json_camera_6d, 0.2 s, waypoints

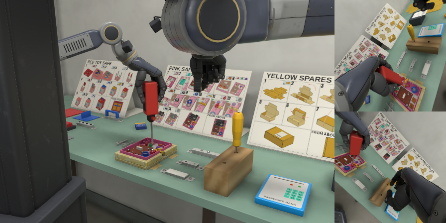R 88 -48 760, 1 96 26, 38 -25 89, 5, tips 17 33 106, 18 61 108, 6 43 74, -10 40 66, -22 39 59. L -52 -41 950, 4 97 24, -94 12 -32, 36, tips 15 -21 124, 22 -71 125, 5 -71 125, -13 -71 122, -27 -85 110. Base. Camera 428, -1 -96 -27
{"right": {"position": [0.088, -0.048, 0.760], "rotation": [-0.923, -0.094, 0.373, 0.385, -0.248, 0.889], "gripper": 0.005, "thumb": [0.017, 0.033, 0.106], "index": [0.018, 0.061, 0.108], "middle": [0.006, 0.043, 0.074], "ring": [-0.010, 0.040, 0.066], "little": [-0.022, 0.039, 0.059]}, "left": {"position": [-0.052, -0.041, 0.950], "rotation": [0.341, 0.217, -0.915, -0.939, 0.116, -0.323], "gripper": 0.036, "thumb": [0.015, -0.021, 0.124], "index": [0.022, -0.071, 0.125], "middle": [0.005, -0.071, 0.125], "ring": [-0.013, -0.071, 0.122], "little": [-0.027, -0.085, 0.110]}, "base": [0.000, 0.000, 0.000]}

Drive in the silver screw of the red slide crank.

{"right": {"position": [0.088, -0.048, 0.760], "rotation": [-0.927, -0.093, 0.362, 0.374, -0.253, 0.892], "gripper": 0.004, "thumb": [0.017, 0.032, 0.106], "index": [0.018, 0.062, 0.107], "middle": [0.006, 0.043, 0.073], "ring": [-0.010, 0.040, 0.065], "little": [-0.021, 0.040, 0.059]}, "left": {"position": [-0.049, -0.035, 0.951], "rotation": [0.349, 0.217, -0.912, -0.937, 0.113, -0.332], "gripper": 0.022, "thumb": [0.017, -0.063, 0.106], "index": [0.021, -0.047, 0.117], "middle": [0.005, -0.059, 0.121], "ring": [-0.012, -0.064, 0.120], "little": [-0.028, -0.088, 0.109]}, "base": [0.000, 0.000, 0.000]}
